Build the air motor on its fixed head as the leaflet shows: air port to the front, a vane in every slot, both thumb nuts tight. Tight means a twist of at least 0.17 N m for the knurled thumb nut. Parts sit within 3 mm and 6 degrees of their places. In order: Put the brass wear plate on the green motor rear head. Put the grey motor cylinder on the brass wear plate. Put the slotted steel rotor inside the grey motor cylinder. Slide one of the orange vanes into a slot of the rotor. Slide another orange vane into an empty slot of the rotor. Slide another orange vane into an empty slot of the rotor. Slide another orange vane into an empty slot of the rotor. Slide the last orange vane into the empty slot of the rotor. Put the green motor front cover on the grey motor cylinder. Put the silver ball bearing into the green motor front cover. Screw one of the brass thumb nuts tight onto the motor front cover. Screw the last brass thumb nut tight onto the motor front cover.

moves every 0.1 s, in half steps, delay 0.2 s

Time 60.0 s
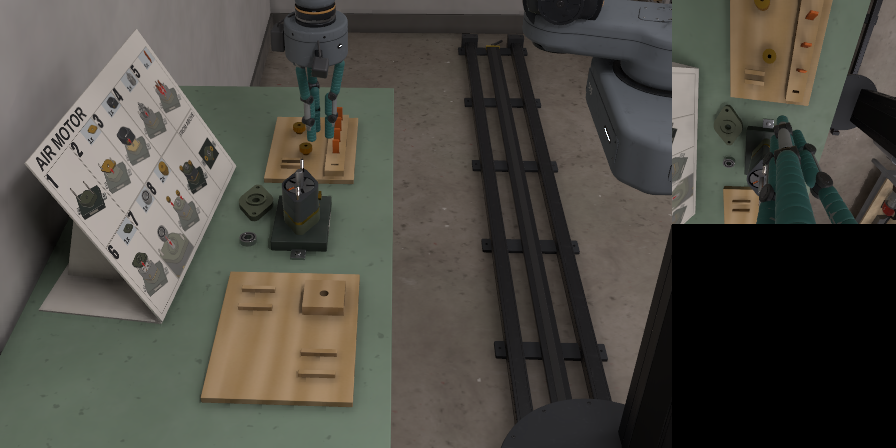C537 R487700579500600500566500575020e522580567

R519528550503490500500
R510528526502496501500
R503516510
hold
R500500500
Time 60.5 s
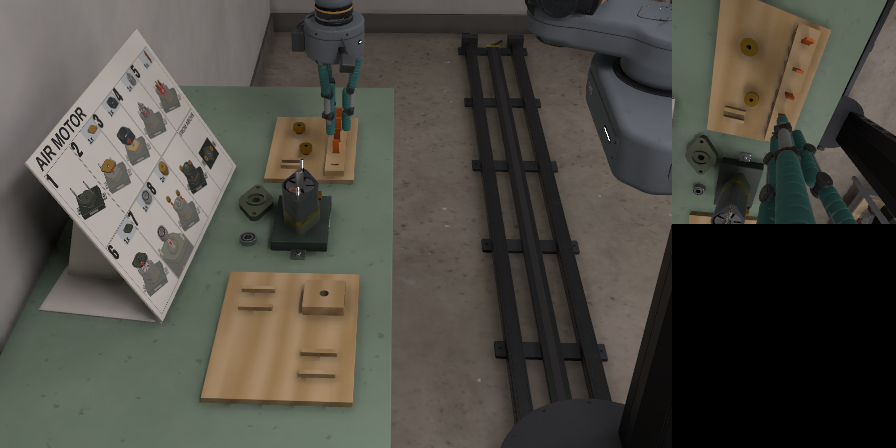C537 R493708596501600500555500583020e523586580

hold
R501502498
R501514496500498500500
R502528491500496500500
R501530493
R500524497
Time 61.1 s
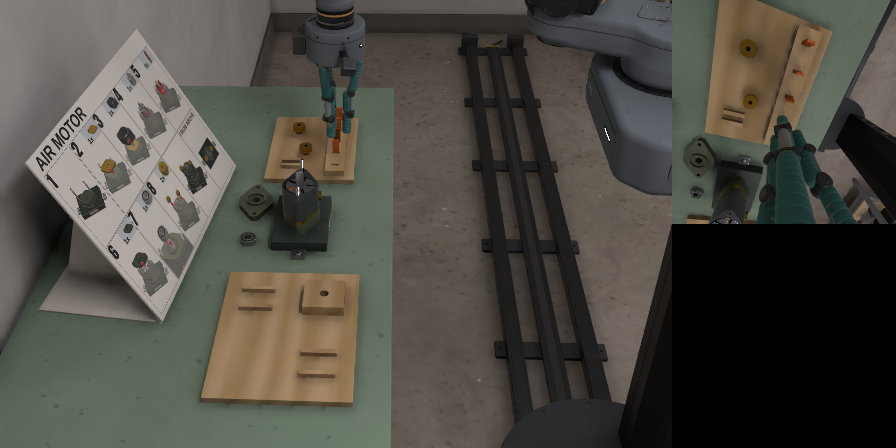C537 R493709596500600500555500583020e523587580

R500512500
hold
hold
R500500500
R500502500500500500480
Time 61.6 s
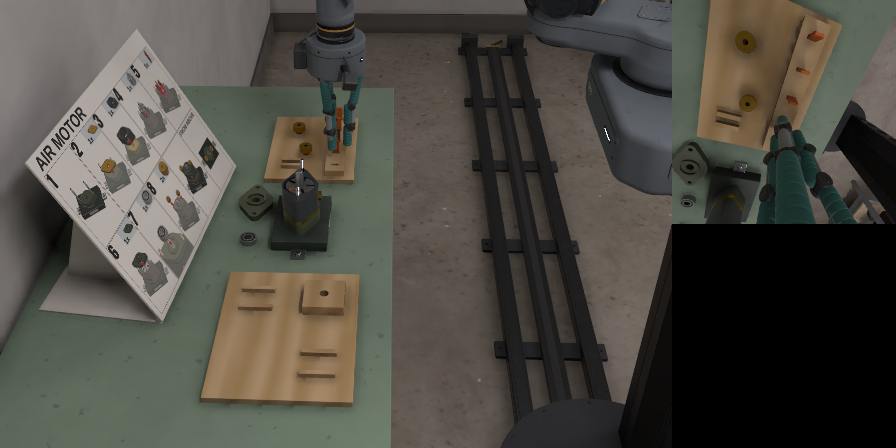C537 R494715595500600500554500584020e521590581

hold
hold
hold
hold
hold
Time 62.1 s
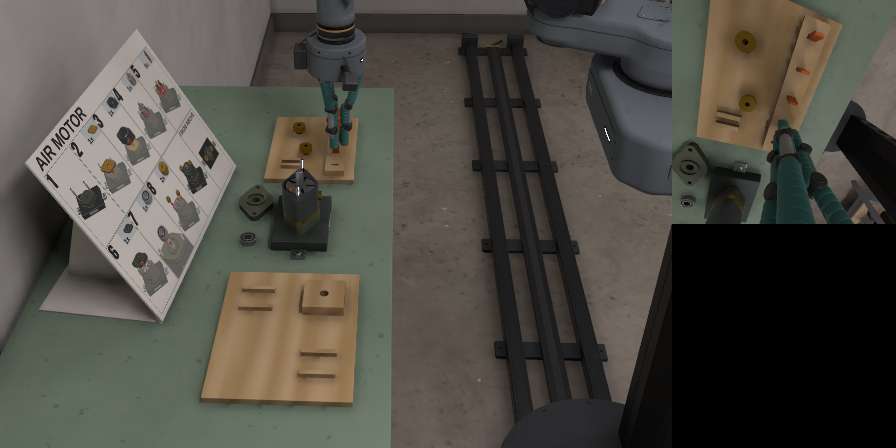C537 R494716595500600500554500584007e521591581

hold
hold
hold
hold
hold
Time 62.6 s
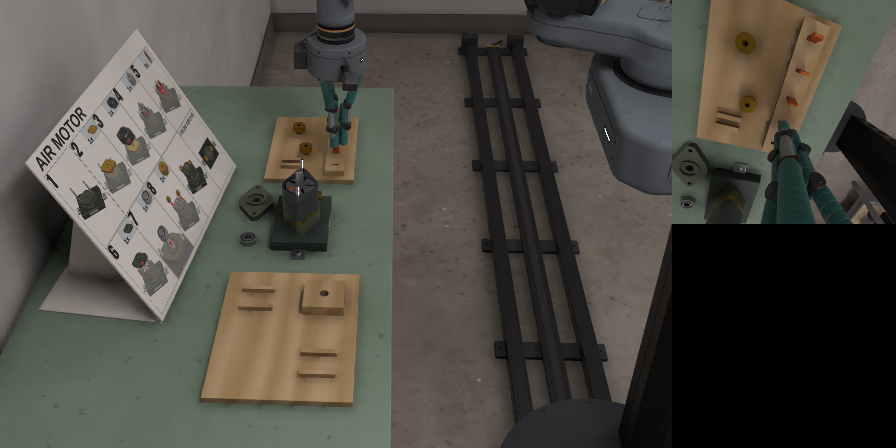C537 R494716595500600500554500584005e521591581

hold
R501486498
R500472497
R501468493
R498470486
R491470465
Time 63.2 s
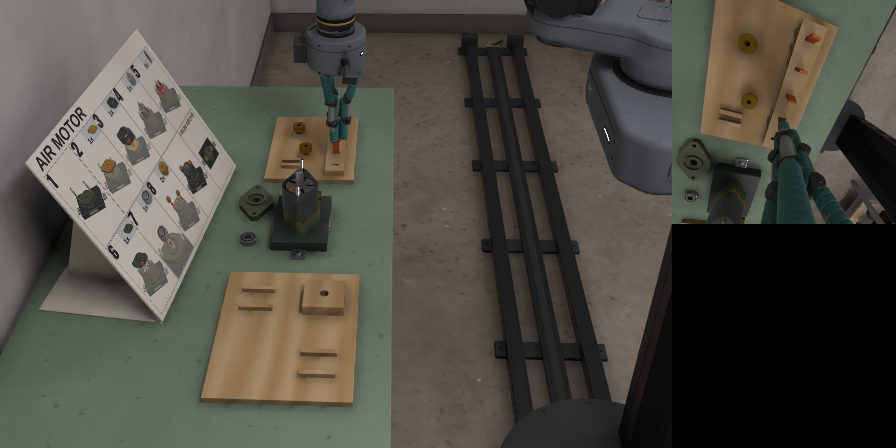C537 R494712595500600500554500584005e522588580

R487468442
R483464421
R482460410
R482458410
R480458411498502499500
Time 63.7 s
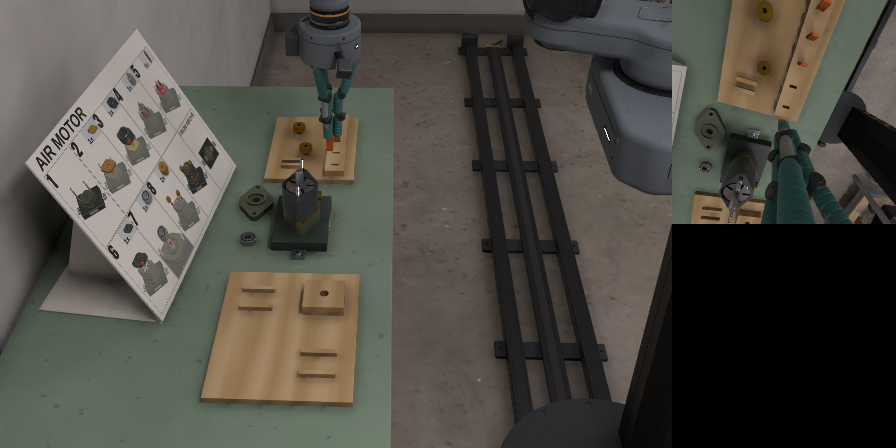C537 R491702580500600500554500584005e523581570

R480458411
R482460412
R482466415
R485476428
R490496451
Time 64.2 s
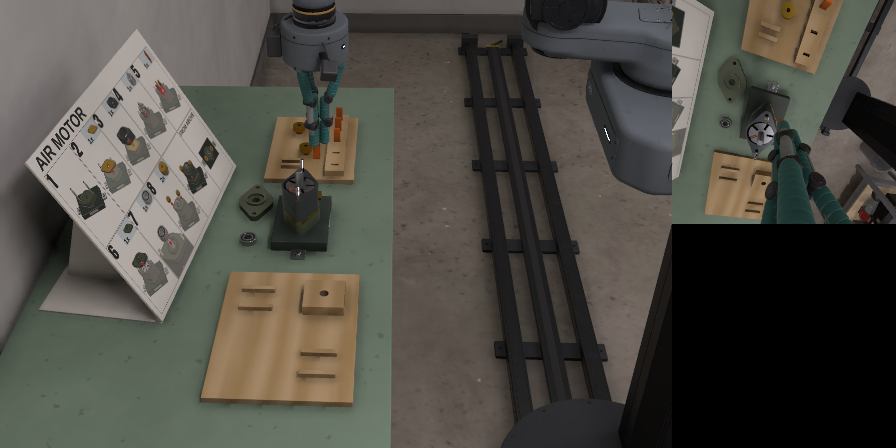C537 R486691556500600500555499584005e525573551

R494514475
R498530493
R498538499
R500526500
hold
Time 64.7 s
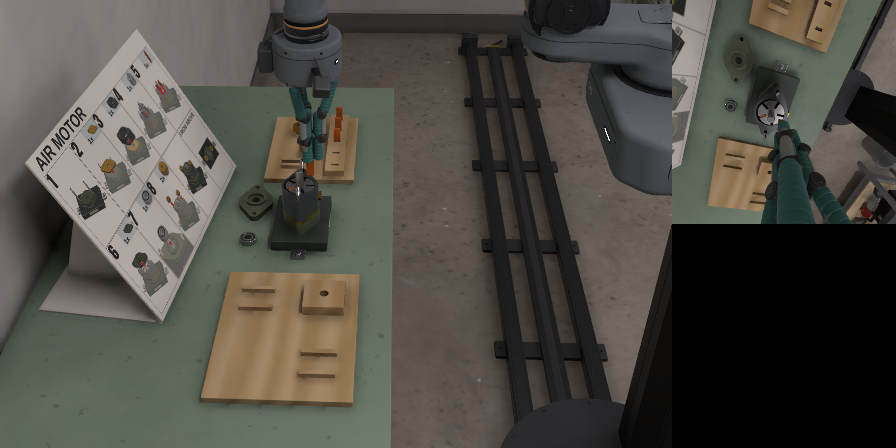C537 R484693546501600500555499584005e523574544

hold
hold
hold
R499506502497498500500
R499510502497494500500
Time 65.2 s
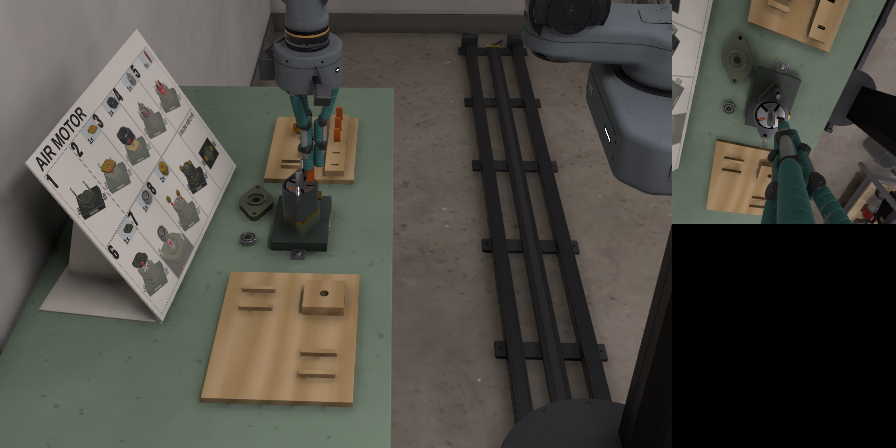C537 R484695546501600500555500584005e521576544

R499510502
R500510500
R500512500
R500512500
R500510500
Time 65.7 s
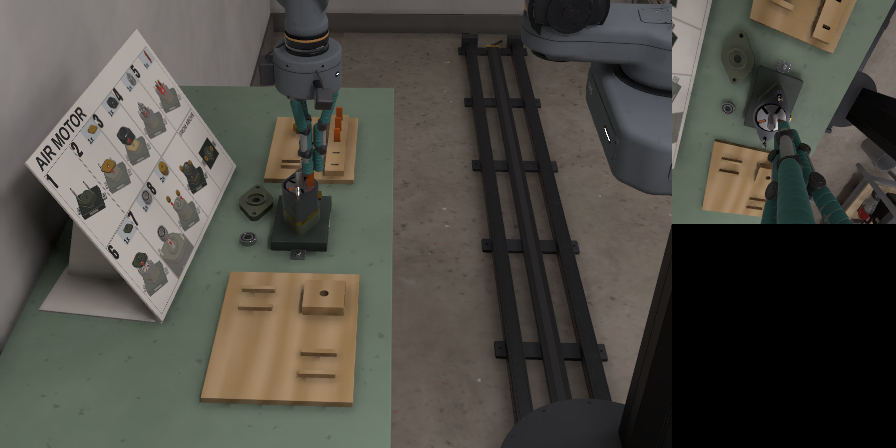C537 R484698547501600499552501585005e520577545

R500510500
R500510500
R500512500
R500512500
R498510499
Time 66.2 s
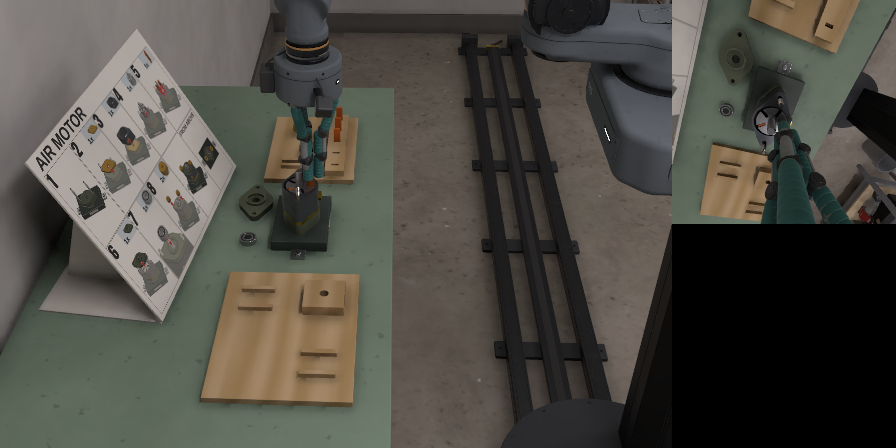C537 R484701547500600499552501585005e518579545

R498510499
R500510500
R500510500
R500508500
hold
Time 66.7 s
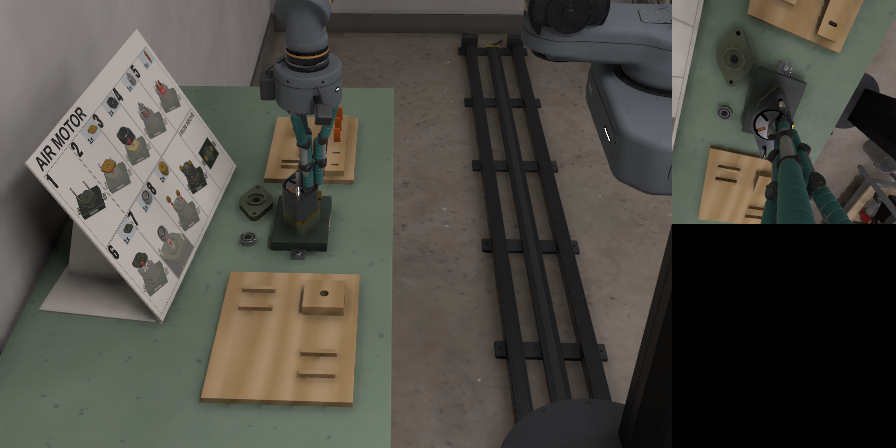C537 R484704546501600499553501585005e516581545

hold
hold
R500500500500500500514
R500500500500500500507
hold
hold
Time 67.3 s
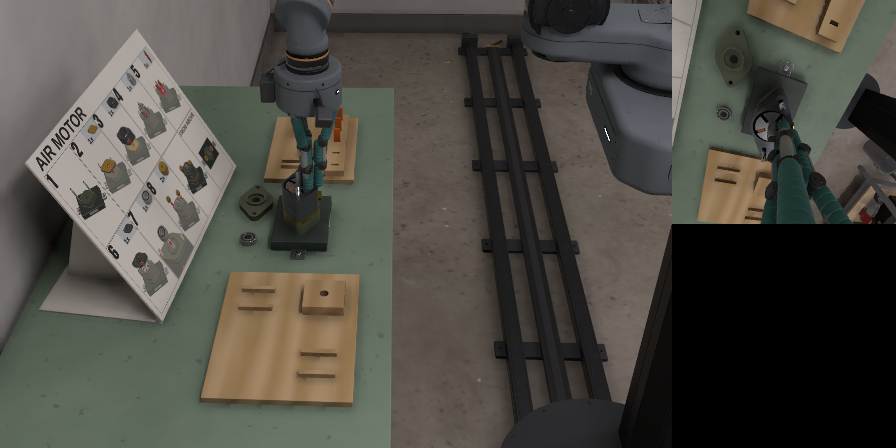C537 R484705546500600499553501585005e516581545

hold
hold
R500484500
R500466500
R502460501
R502464504500500500507
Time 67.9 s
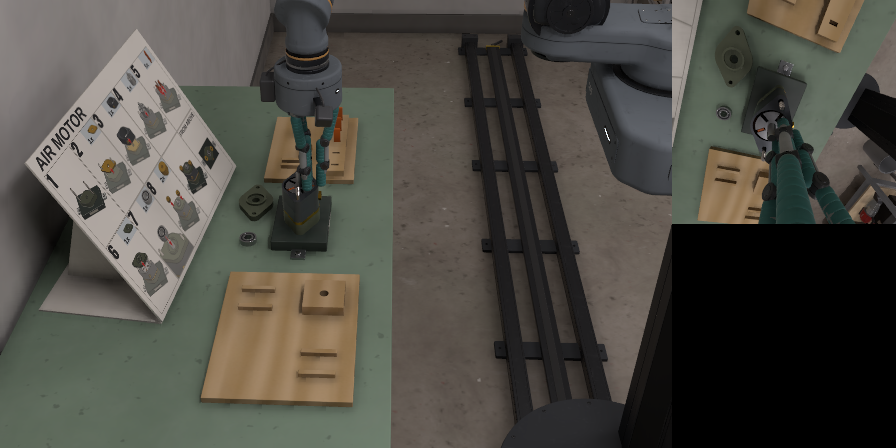C537 R483703546500600499553501585013e517580545

R502474517
R505484532
R506494541
R508502542
R509506553501502498500
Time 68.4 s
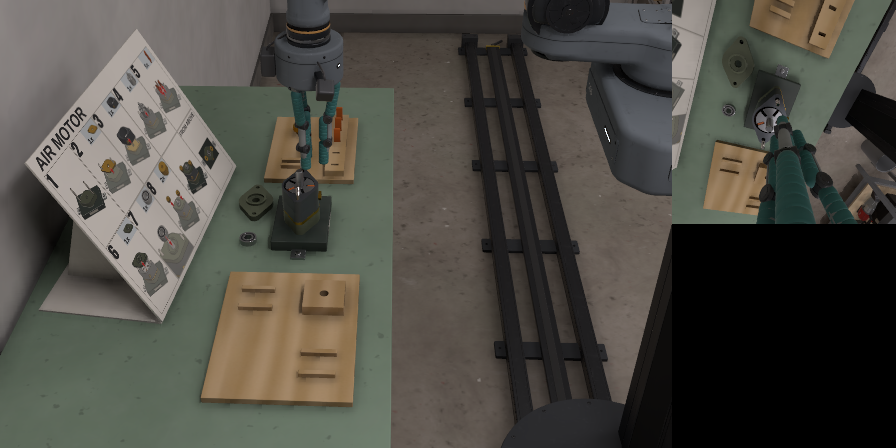C537 R484695550500600499553501585020e522575547

R513510568
R515514585
R516520596500502500500
R518522600
R519522599502502501500
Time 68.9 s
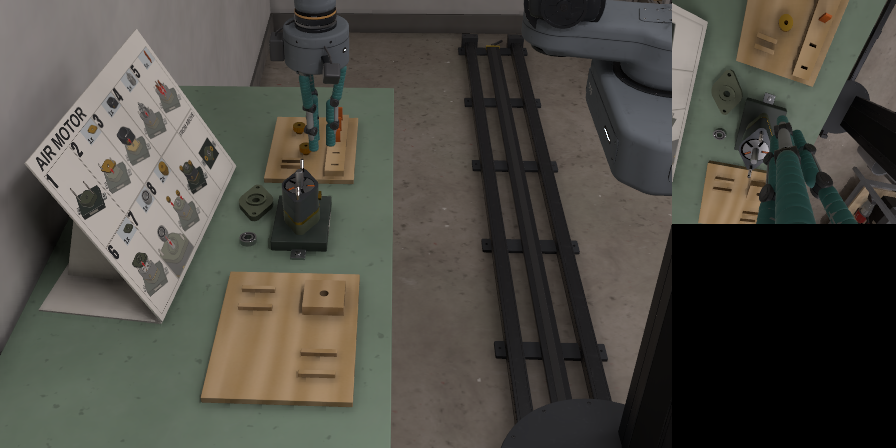C537 R487697567501600499553500585020e523577558

R518522598
R516522596
R517522589
R514520574502502501500
R508522549
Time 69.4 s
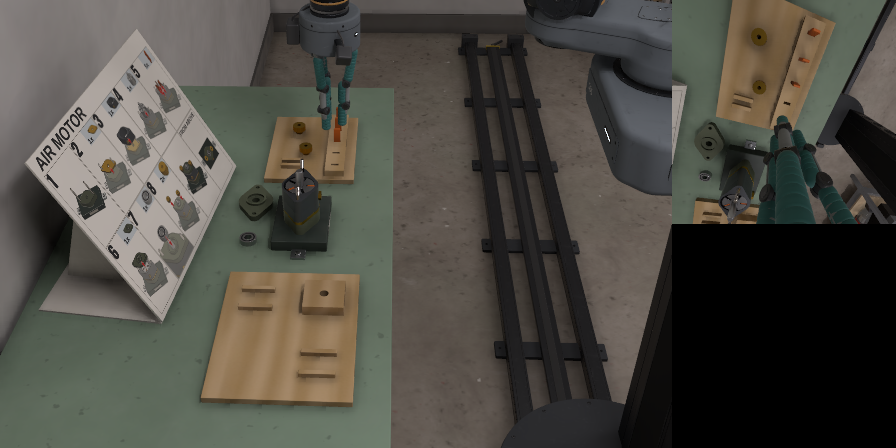C537 R492703594501600499554501584020e525583578

R503524525
R501516508
hold
hold
hold
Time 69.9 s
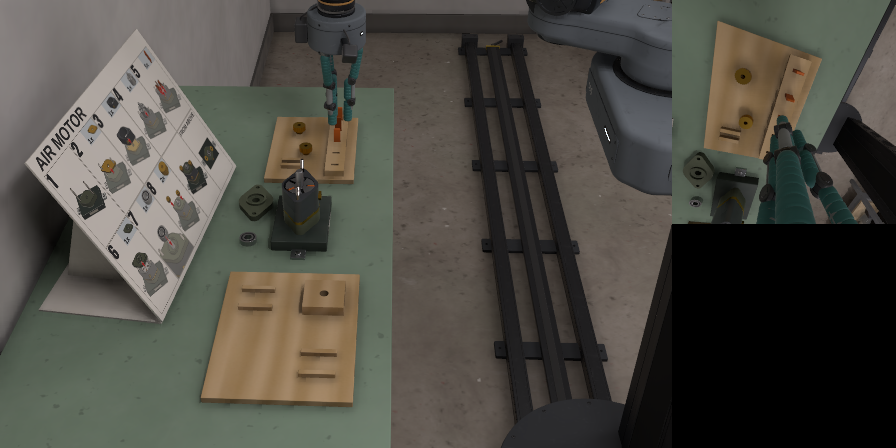C537 R494709606500600499555501584020e525589587

hold
R501514496501498498500
R502528491
R502530491
R501524496
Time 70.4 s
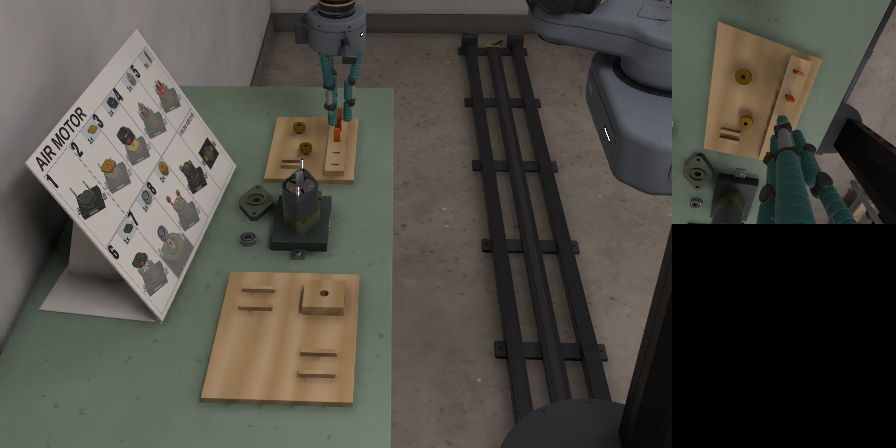C537 R494710606500600500555500584020e525589586

R500512500
R500504500
hold
hold
hold
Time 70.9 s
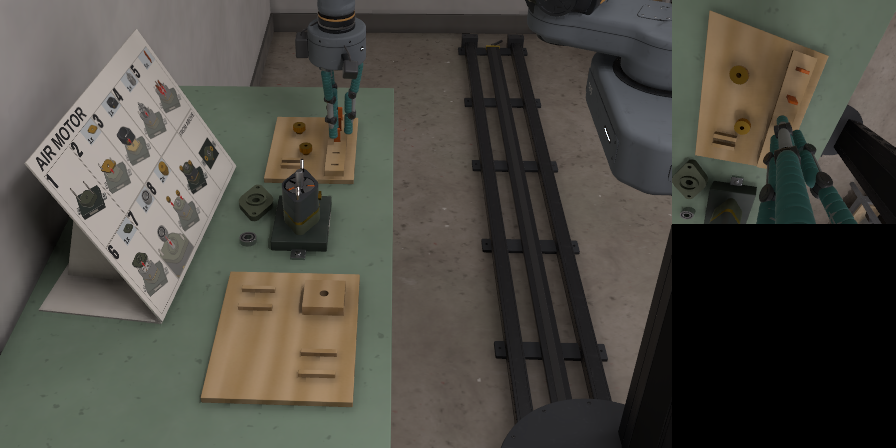C537 R494715605501600500554500584020e523592587

R500500500500500500480
hold
hold
hold
hold
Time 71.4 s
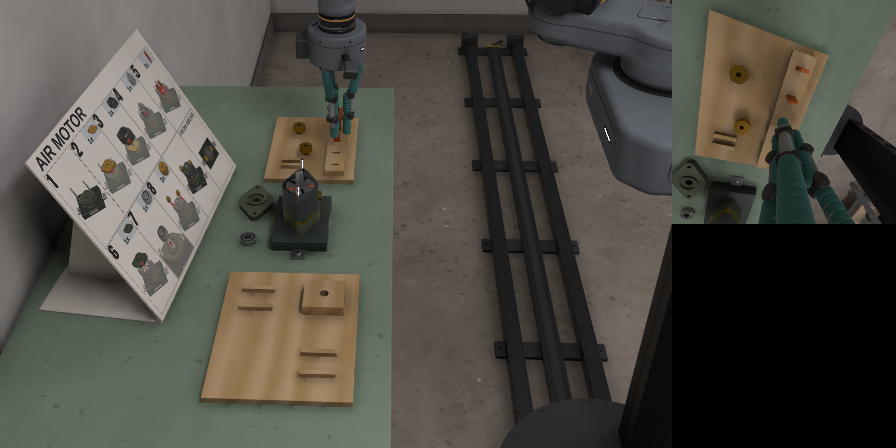C537 R494715605501600500554500584009e523592587

hold
hold
hold
hold
hold
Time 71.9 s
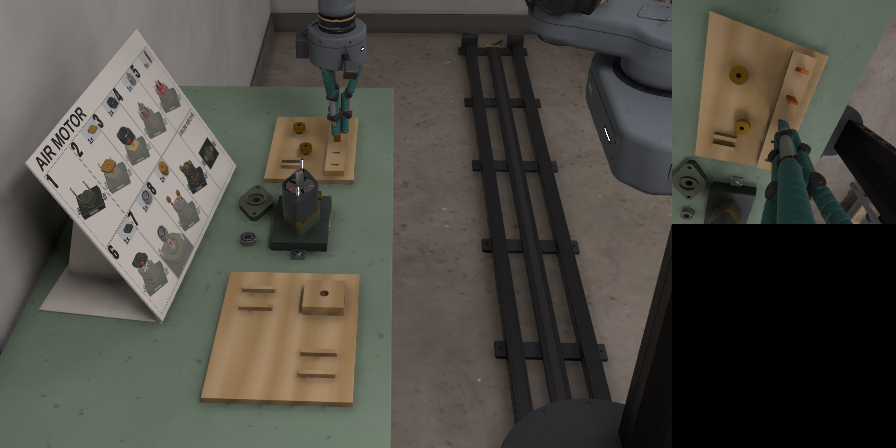C537 R494715605501600500554499584005e523592587

R500484497
R500472497
R499468492498498499500
R496472482498494499500
R490472464500478500500
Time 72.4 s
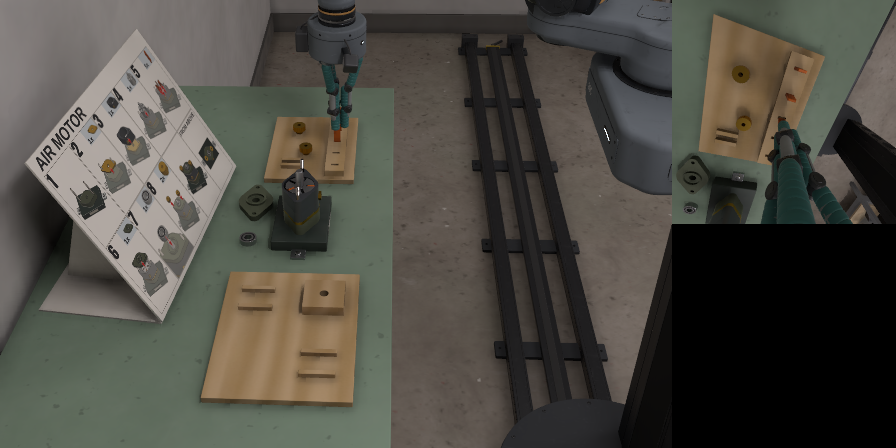C537 R494711604501600500554499584005e524590586

R485470445500460500500
R479464426500448500500
R476458413498444499500
R476456408498442499500
R476456408498442499500
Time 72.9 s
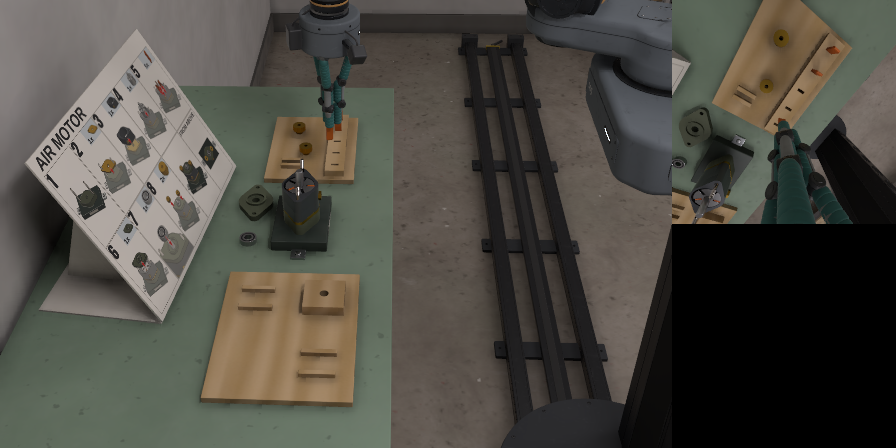C537 R490702590500600500524500597005e524583577

R476458408498442499500
R478458412498442499500
R479464420500448500500
R483472431500454500500
R485484445498466499500
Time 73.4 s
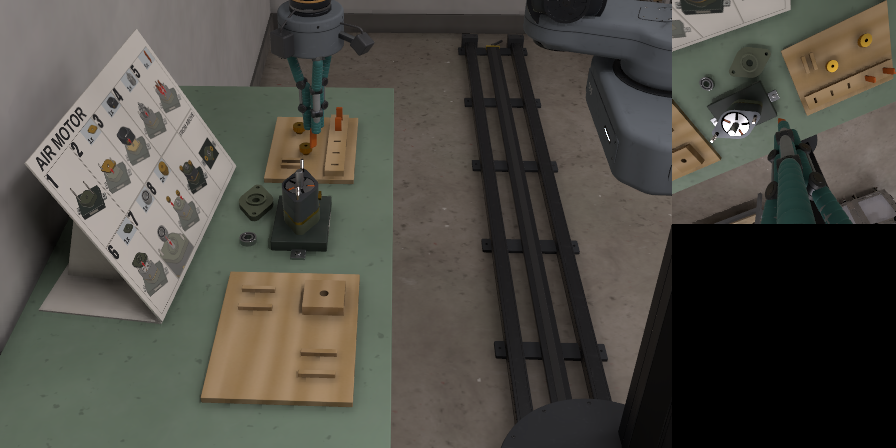C537 R485691567501600500474500596005e525575559

R486494459497476500500
R491510470499478502500
R496522479500480500500
R497536490500484500500
R497542498500490500500
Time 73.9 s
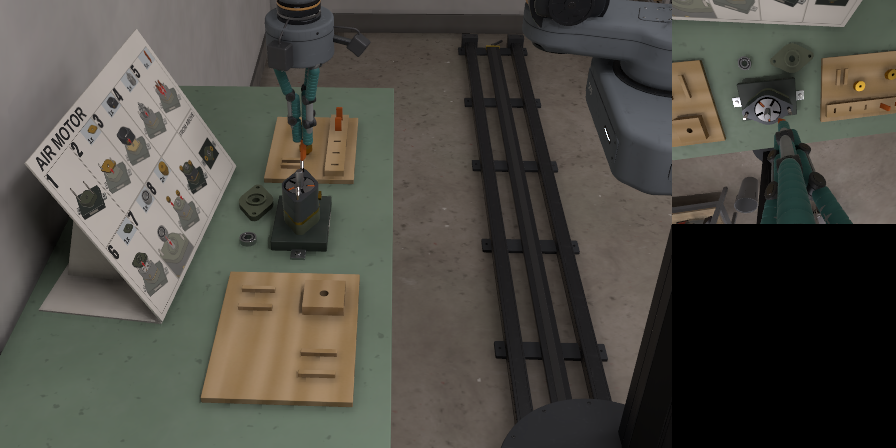C537 R481689552501600500443500582005e524574550

R499528502499494502500
R500508500499498502500
hold
hold
hold
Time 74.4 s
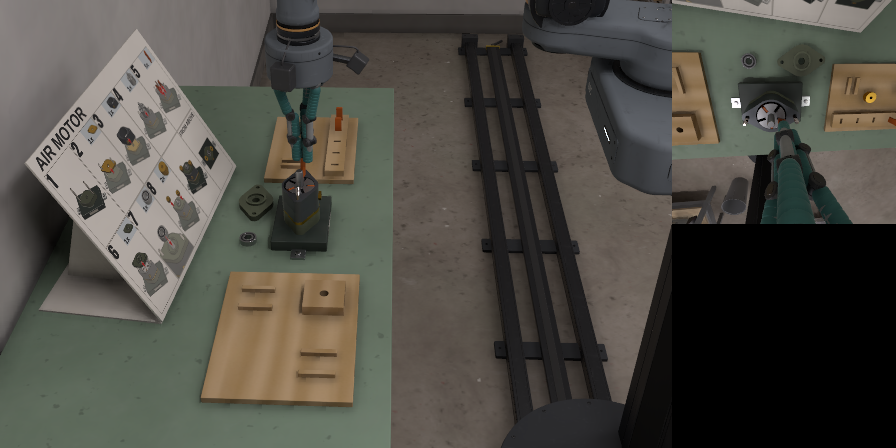C537 R481695552501600500437501578005e520578550

R500506500501500496500
R500508500499502494500
R498510499498502496500
R500512500
R500512500
